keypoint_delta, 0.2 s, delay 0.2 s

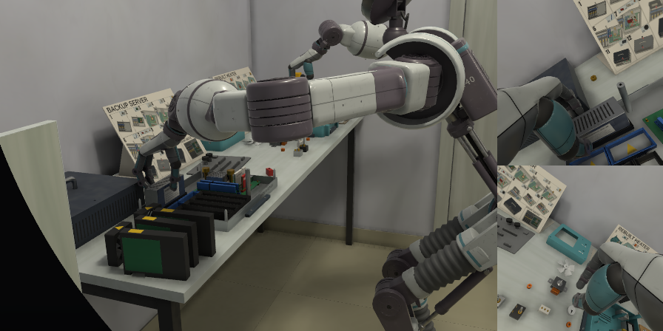R 201 314 2074, 0 100 0, -92 0 39, 2, tips 21 42 153, 24 74 155, 9 54 93. L -266 460 1377, 1 100 2, 93 0 -36, 54, tips 21 -21 153, 30 -95 155, 6 -95 155. Base. Camera 1325, -1 29 96, 100 4 0

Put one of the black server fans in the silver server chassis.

R500500500496500501504500498t500500500i500500500m500500500 L501484502496499502505499499t500499500i500500500m500500500 B500500500
